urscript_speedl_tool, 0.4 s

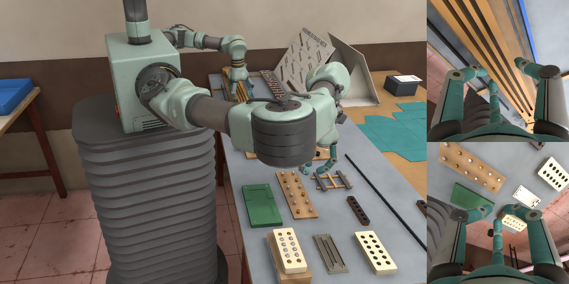R 246 521 673, 0 100 1, 12 1 -99, 24, tips 0 -20 147, 17 10 147, -17 10 146. L 107 651 1391, 7 100 0, 99 -7 11, 44, tips 0 40 147, 16 -20 143, -15 -20 143. Base. Camera 709, -1 55 84, 100 2 0

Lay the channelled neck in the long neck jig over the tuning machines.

speedl(in_tool([0.000, 0.000, 0.000, 0.00, 0.00, 0.00]), a=5) # right
rq_move(212) # right
set_thumb([0.000, 0.000, 0.000]) # right
set_index([0.000, 0.000, 0.000]) # right
set_middle([0.000, 0.000, 0.000]) # right
speedl(in_tool([-0.001, -0.004, 0.034, -0.01, 0.04, 0.00]), a=5) # left
rq_move(204) # left
set_thumb([0.000, -0.007, 0.000]) # left
set_index([-0.006, 0.000, -0.001]) # left
set_middle([0.004, 0.003, -0.002]) # left
set_base([0.000, 0.000, 0.000])
